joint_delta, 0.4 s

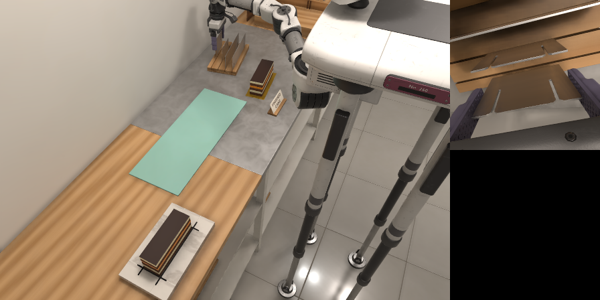R joints 59 100 -103 51 -74 86 159, 801 -386 89, 1 0 -100, -19 98 0, 100. Torso joints 666. Base. Camera 46 905 984, 33 -58 -74, -88 -47 -2

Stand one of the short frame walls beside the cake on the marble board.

R542584551627538555460494
